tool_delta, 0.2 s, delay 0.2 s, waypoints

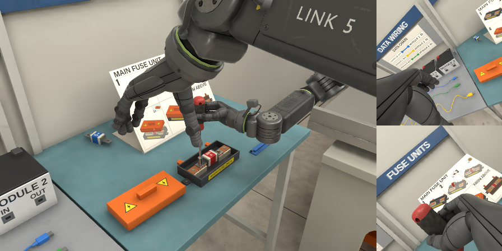R 25 431 789, -99 6 -12, -13 -4 99, 21, tips 13 20 104, 18 54 105, 3 54 106, -11 52 103, -23 51 91. L -35 223 358, 0 100 0, 89 0 -46, 81, tips 13 10 103, 18 -89 104, 3 -90 105, -11 -90 102, -24 -88 86. Base. Camera 648, 0 51 86, 100 1 0

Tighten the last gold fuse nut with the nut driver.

R499498496499505496486t499532487i499484494m501492497r500494498l501497499 L500500500500500500500
